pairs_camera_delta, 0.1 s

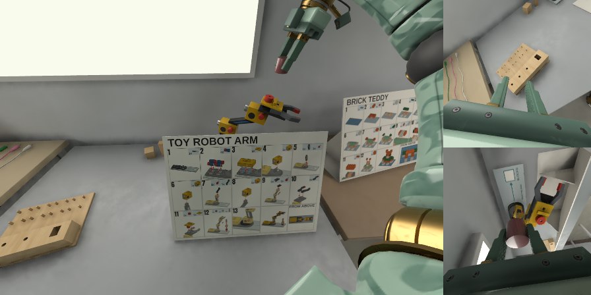R 180 -245 433, -34 74 59, 14 66 -74, 38. L -548 183 203, 7 6 100, 70 71 -9, 33. Base. Head -29 42. Camera 487, 0 -74 -67

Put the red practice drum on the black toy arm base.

R: position x=+44 y=+2 z=+23 rotation rx=+0.0 ry=+1.1 rz=+0.3 grip=-38 | L: position x=+0 y=+0 z=+0 | base forward=+0 left=+0 turn_left=+0.0 | head pan=+0.1 tilt=+0.0
